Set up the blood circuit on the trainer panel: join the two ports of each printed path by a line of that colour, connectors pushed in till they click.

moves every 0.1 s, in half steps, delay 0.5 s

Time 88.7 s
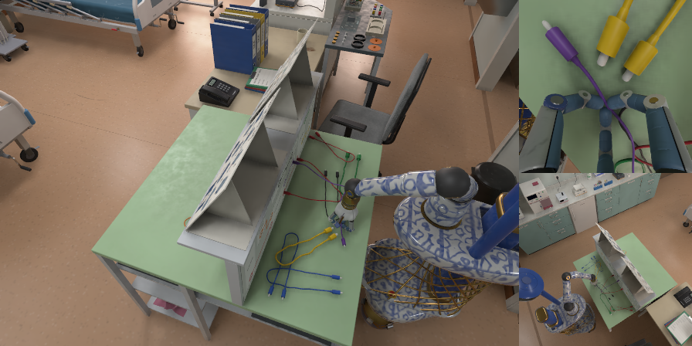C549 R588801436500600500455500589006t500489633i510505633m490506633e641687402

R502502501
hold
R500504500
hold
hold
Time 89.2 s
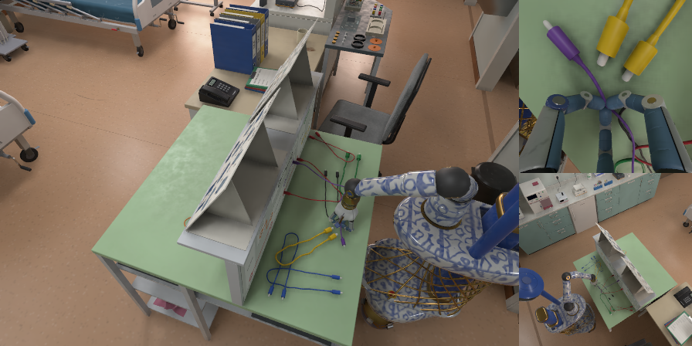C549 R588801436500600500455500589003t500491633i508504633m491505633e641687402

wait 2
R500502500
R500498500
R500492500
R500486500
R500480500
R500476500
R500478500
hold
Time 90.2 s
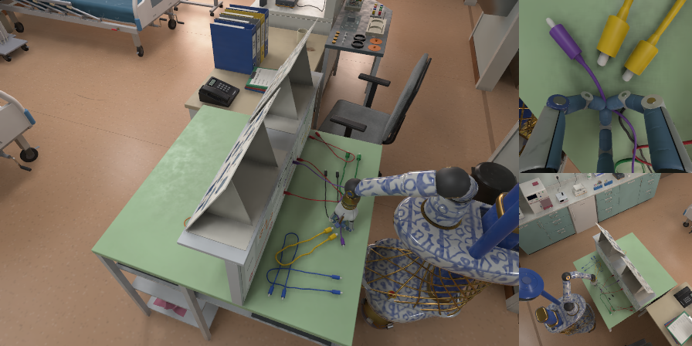C549 R588801436500600500455500589002t500491633i508504633m492505633e641687402

hold
R500500500
hold
R506498501500502500500t500507495i490494493m510494493
R517494503500506500500
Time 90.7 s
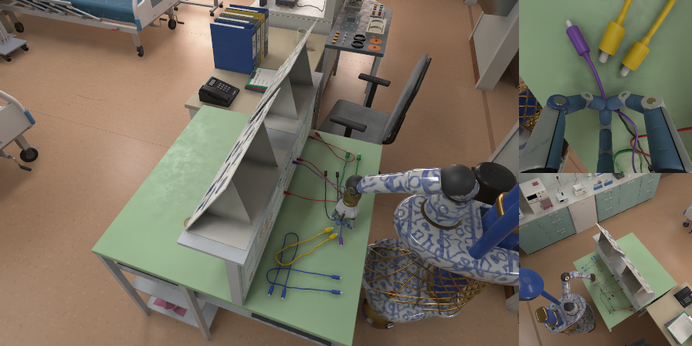C549 R588796436500600500455500589002t500491633i508504633m492505633e643685402

R527496505500512500500i489494492m510494492
R538506506500518500500
R542516509500518500500
R538524506501514498500
R527526505501508498500i490495493m509495493
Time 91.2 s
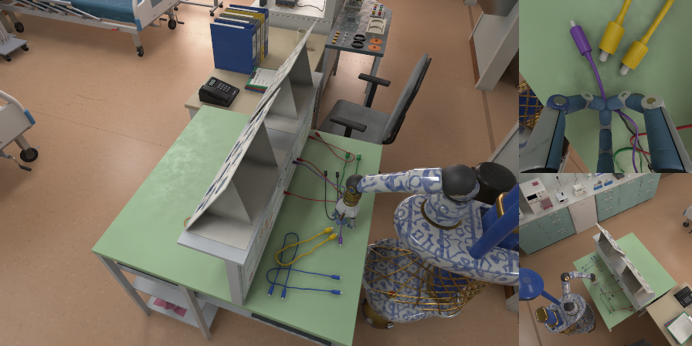C549 R588795436500600500455500589002t500492633i508504633m492505633e644685402

R512514503t500501497i496498496m503498496
Rt500494500i504503499m496502499
R500500500t500491500i507505500m492505500
R500500500t500491501i508506501m492505501
Rm494504501
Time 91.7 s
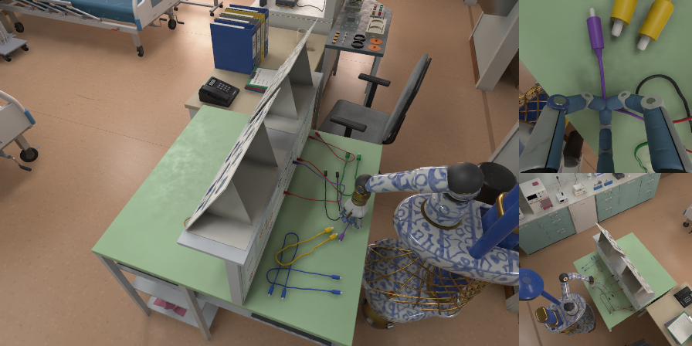C549 R599799438500600500469500595001t500492633i508504633m492504633e647683401

Rt500498500i503501500
Rm499500500
Rt500497500i503501500m497502500
Rt500491500i507504500m493504500
Rt500486501i512507501m488507501
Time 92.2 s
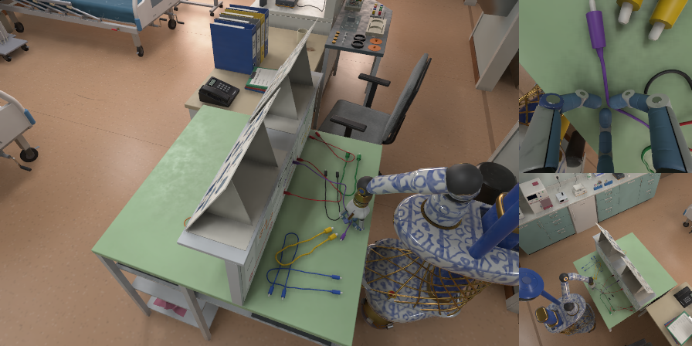C549 R600800438500600500469500595016t500484633i513508632m487508632e647683401

hold
hold
hold
hold
hold
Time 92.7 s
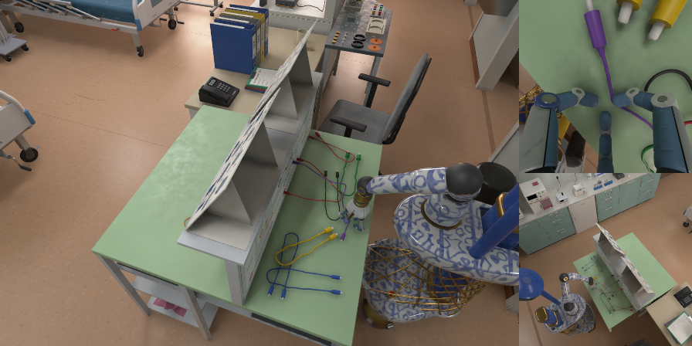C549 R600800438500600500469500595026t500479633i518510633m482511633e647683401

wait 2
R500498500
R500496500
R500492500
R500486500
R500480500
R500468500
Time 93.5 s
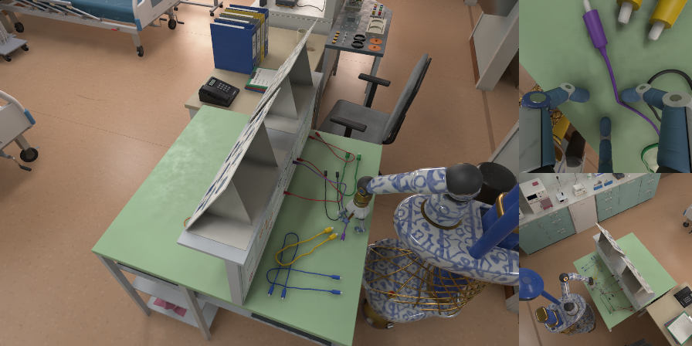C549 R600800438500600500469500595050t500467634i529516634m472516634e647683401

R500454500e530476509
R500442500
R500438500
R500440500
R500452500500500500500
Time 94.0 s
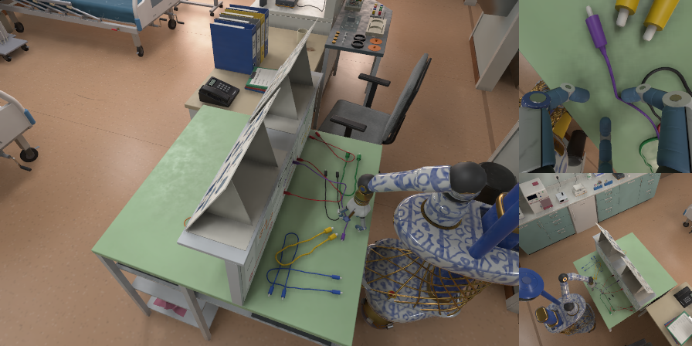C549 R600796438500600500469500595050t500467634i529516634m472516634e649682401

R500476500
R500494500
hold
hold
hold
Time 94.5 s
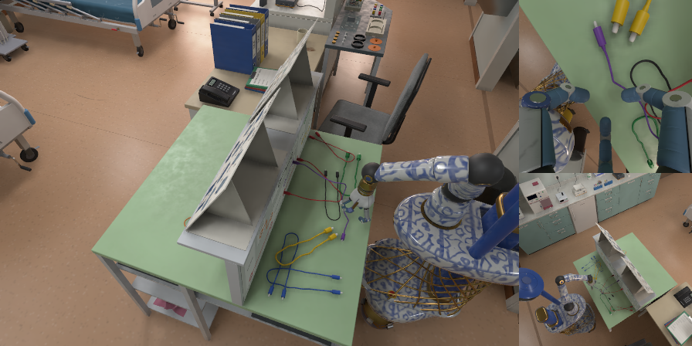C549 R600780438500600500469500595050t500467634i529516634m472516634e658675403

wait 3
R498502499501496503500t500505499i496498499m504498499
R498502496501488505500t500510499i491495499m508495499
R496502495500482507500t500511499i490494499m510494499
R494504494500480507500i493496499m505497499
R492504493501474510500t500506500i495497500m505497500
R491504492502470513500t500501500i499499499m502499499
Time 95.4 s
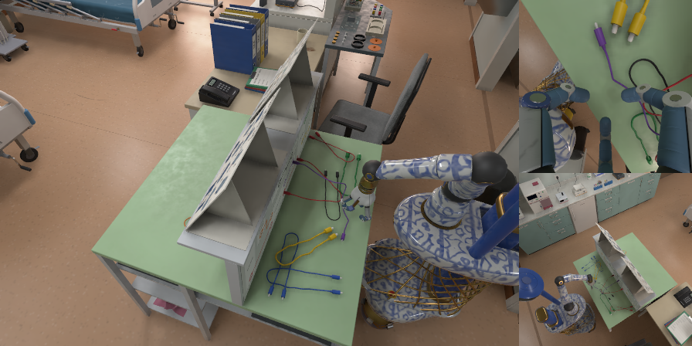C549 R600779438500600500469500595050t500467634i529516634m472516634e660674404

R492504493501468514500t500502498i496498497m505498497
R492504493498468515500t500501500i498499500m502499500
R492504493496468514500t500501499i497499499m503498499
R491504492497468512500t500500501i500500501m500500501
R491506492497468512500t500501499i498499499m502499499
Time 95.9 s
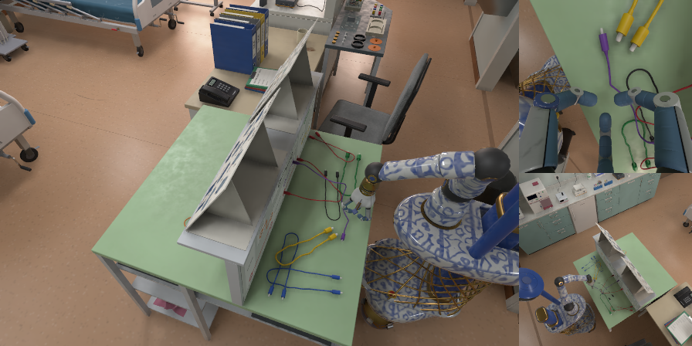C549 R598780437493600500453496588028t500479632i519511633m480511633e663672407

R492506493495468513500t500504499i495497498m505497498
R492506493495468513500t500500501i501500501m499500501
R491504492495466513500
R491504492493466512500i503502502
R491506495491468511500e481502516
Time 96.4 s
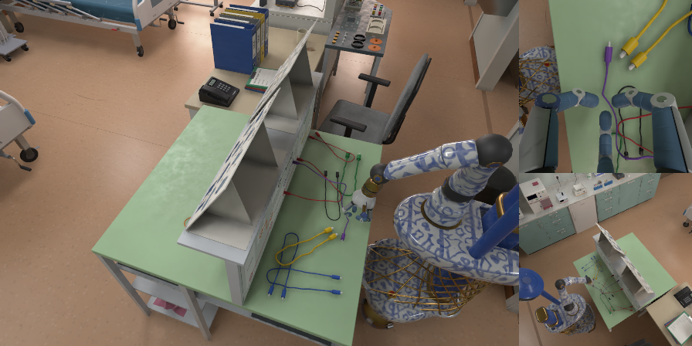C549 R595781434481598495429490570021t500481632i516509631m484509632e665667416

R491506495491468511500e475508503
R491508492489466510500e470512496
R491512492489466510500e461518491
R491516492489468510500e454524487
R491522492489468510500e446530482
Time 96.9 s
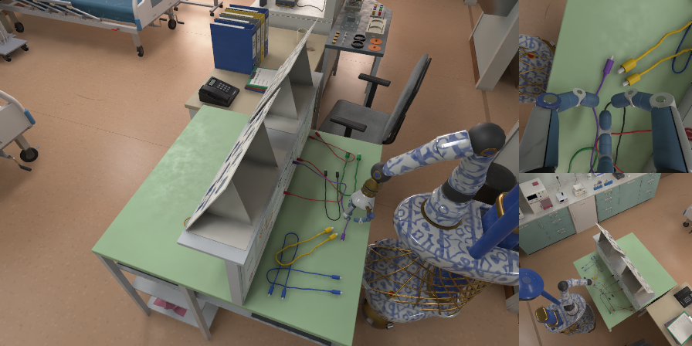C549 R592783432473594482412483545021t500481633i516509632m484509632e663665425

R491526492489468507500e441536481
R493526491490472505500e444540480
R495524492491476507500e451538480
R498522496492482505500e458534484
R498516496495486501500e468526490
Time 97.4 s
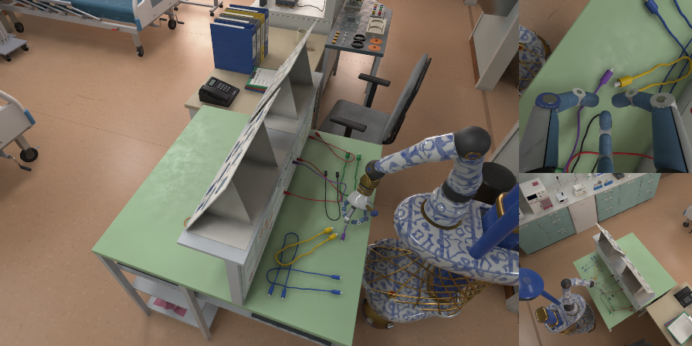C549 R590786429472589464404478518022t500481633i516509632m483509632e654669424

R499508497497492501500e484514495
hold
hold
R500500500
hold
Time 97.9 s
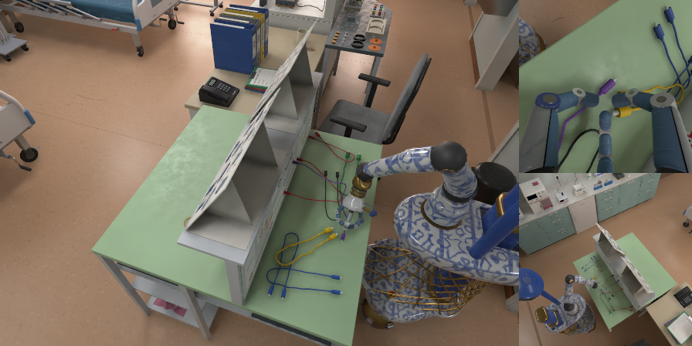C549 R588792427478584451404473497022t500481633i516509632m483509632e640679418

R499502497
R499506495e495510485
R499506495e493516477
R497506493e495514481
R499506495e496508488
R499506495
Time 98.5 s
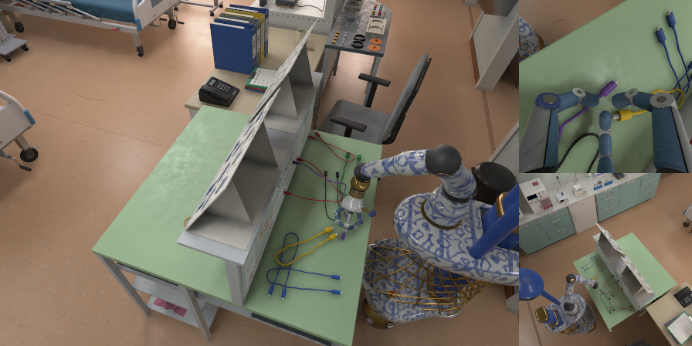C549 R588793426479583449404472494022t500481633i516509632m483509632e638681418

R500506493
R499506495
R499506495
R499506497
R500506500
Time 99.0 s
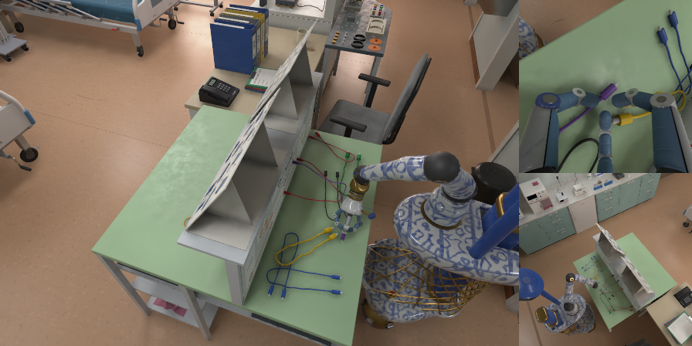C549 R588795425479583449404472494022t500481633i516509632m483509632e636684414

R500506500
R500504500
R500504500
R500506500
R499506502
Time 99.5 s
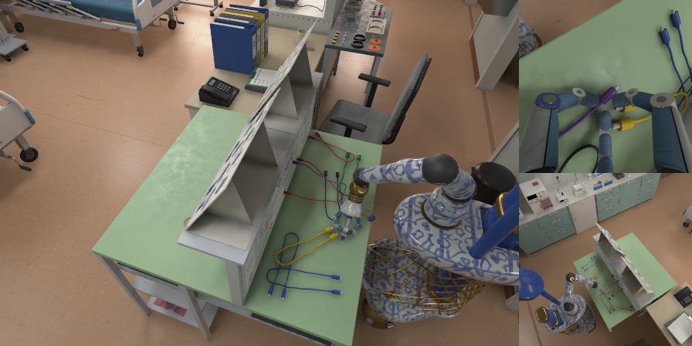C549 R587797423479583449404472494022t500481633i516509632m483509632e635685413

R501506503
R502504501e496510488
R500498500e500500500
hold
hold
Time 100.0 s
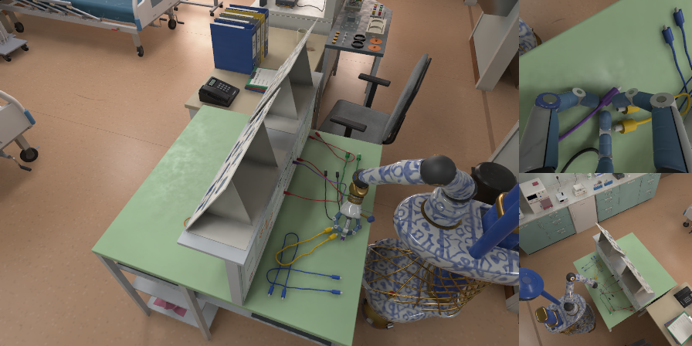C549 R587799423479583449404472494022t500481633i516509632m483509632e634686412

hold
R500500500
hold
Rt500506500i496498500m504498500
R500504500
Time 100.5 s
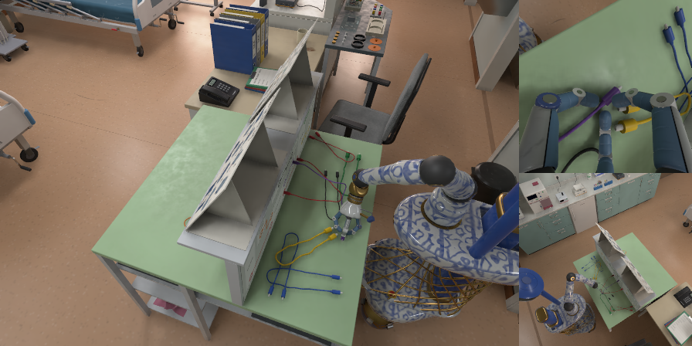C549 R587799423479583449404472494021t500481633i516509632m483509632e634687412

R500506500i496497500m504498500
R500506500t500504500i500499500m504498500e496510491
R500508500t500499500m504498500e496514488
Rm504498500
Ri500500501m504497500
Ri500500501m504497500
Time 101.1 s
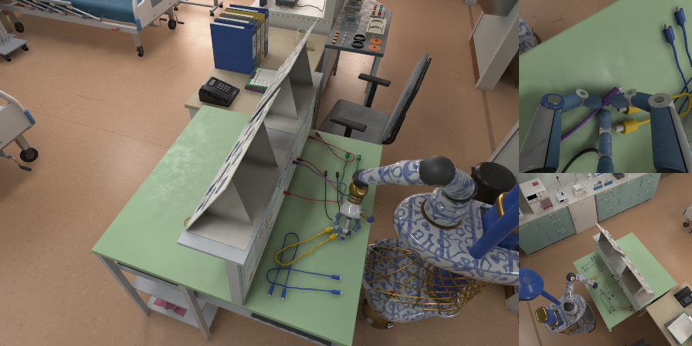C549 R587799423479583449404472494014t500486633i514509632m487507633e634687412

R500504500t500500501m500500499
R500496500t500502499i497498499m503499497e502504489
R501490498t500503498i495498497m505498495e505500487
R501482498t500504498i495497497m505497497e510492495
R500478500t500502499i498499499m503498498
R499476502
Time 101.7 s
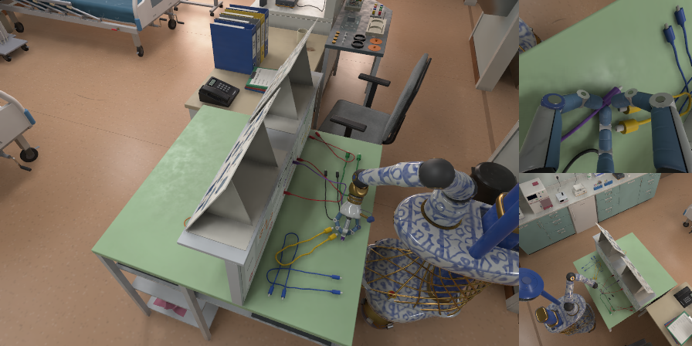C549 R587799423479583449404472494011t500486632i515509632m491505634e633688411

R500478500t500503499i499499500m504497498
hold
hold
hold
hold
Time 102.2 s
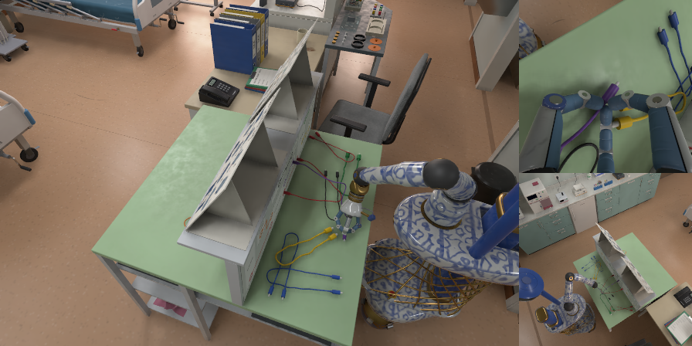C549 R587795423479583449404472494006t500488632i511506630m493505632e635687409

R497478505500504500500t500504497i497499499m505495495
R493456508500510500500t500507495i494497496m509493492
R492442509499514502500t500509494i492495495m512492490
R488436512499518502500t500509494i493496495
R484434519497526501500t500509495
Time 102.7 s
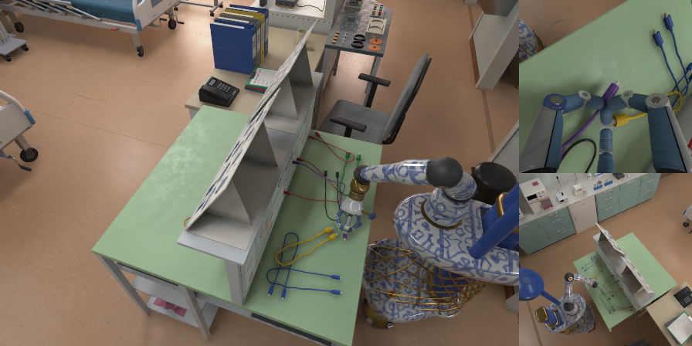C549 R588793423479583449404472494005t500488632i511506630m493505633e637685409

R478436524497534501500m512491490
R474452528497540501500i493497497
R473472530499544502500t500509494m512490489
R472488532499544502500t500510493i491496495m514489487
R472496532498544503500i492497495m514489488e509498493
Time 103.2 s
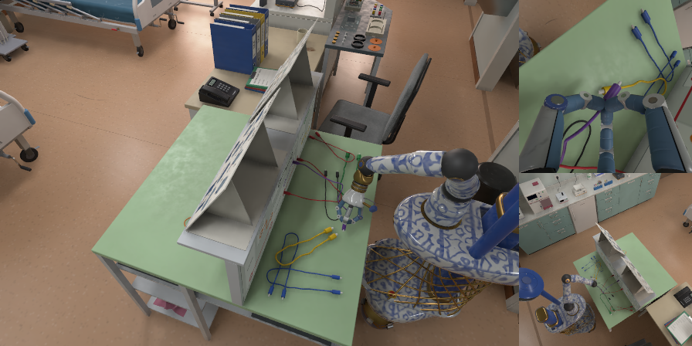C549 R585780426472583452404472507001t500490632i507503628m494506632e645678411

R472500532498544503500
R473500530500544504500t500511493i490496493m515488486
R473500530501544503500t500512491i488495491m516487483
R472500532501546503500t500513490i488495490m517486482
R470498531500546504500i487494490
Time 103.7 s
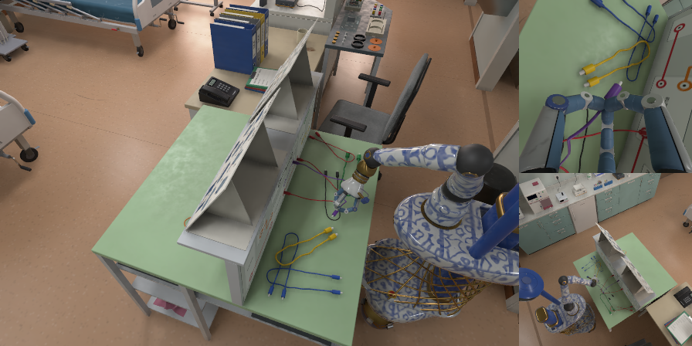C549 R577771435455582465415472544000t500491632i507502629m495507633e654674411

R471498529500544504500
R471500529501544503500
R471500529501544503500
R469498528502544504500
R468498530502544504500
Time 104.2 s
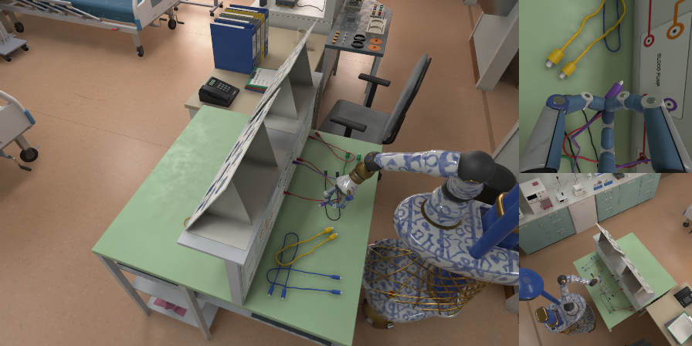C549 R567771445441580489445470578000t500492632i507502629m495507633e654677405

R462500533502544504500
R451500536501542503500
R441500532501534503500
R436500529501522503500
R442500523501514503500
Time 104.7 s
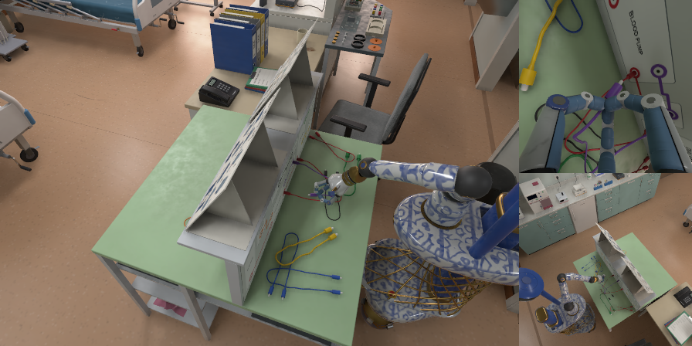C549 R560770453440579512479469593000t500492632i507502629m496507634e651682398

R455500517502508501500
R476500509
R493500503499500502500t500512492i489495492m516487485
Rt500509494i492497495m513488488
hold
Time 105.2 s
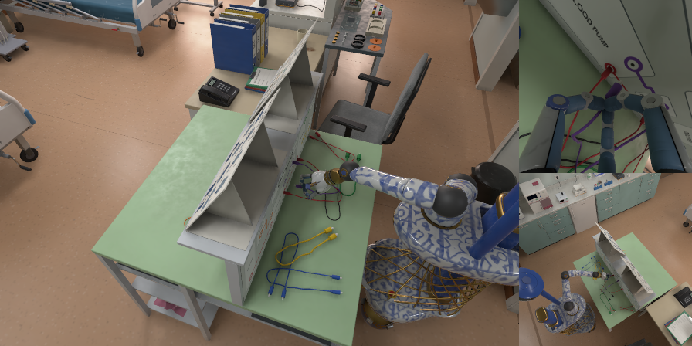C549 R545771462445578531508468594000t500492632i507502629m496507634e639697392

R498498499t500510493i491497494m513488487
R495496497499500495500
R492494498496498491500
R489494498496498488500
R491494499496500488500
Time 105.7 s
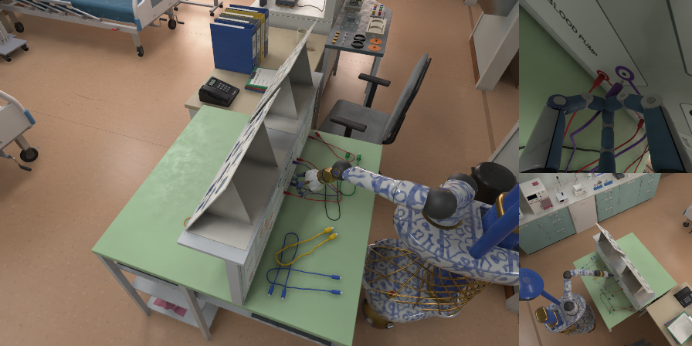C549 R540771464445577533511468594000t500492632i507502630m496507634e634702393

R493496500
R495498501
R493500503
R493500503
R495500501502498508500
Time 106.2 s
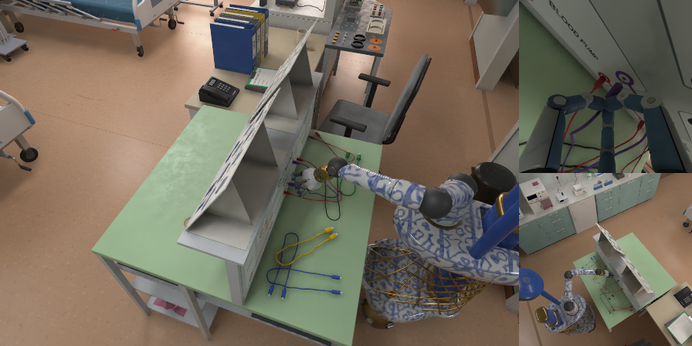C549 R538770464451582530508470595000t500492632i507502630m496507634e632703395

R496500502505496515500i490496493m514487486
R494500506508496519500t500512492i489495492m515487484
R499500502500500500500t500513491i487495490m517486482
R498500499t500514490i487494489m518485481
hold
